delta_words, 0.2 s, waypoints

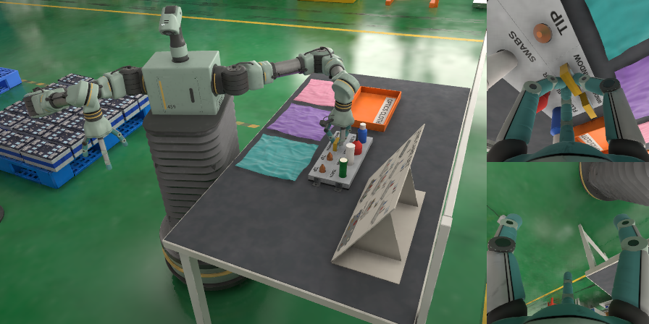R -562 824 1265, 0 100 0, 99 0 -17, 142, tips 0 -82 147, 71 41 147, -71 41 147. L 283 929 1394, -6 100 4, -88 -8 46, 9, tips 0 18 146, 6 -7 144, -6 -7 144. Base. Camera 990, -5 58 81, 100 9 0

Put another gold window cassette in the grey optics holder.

R right 0 L right 1 down 5 away 1 close 9t500488495i493508495m507508495 B500500500
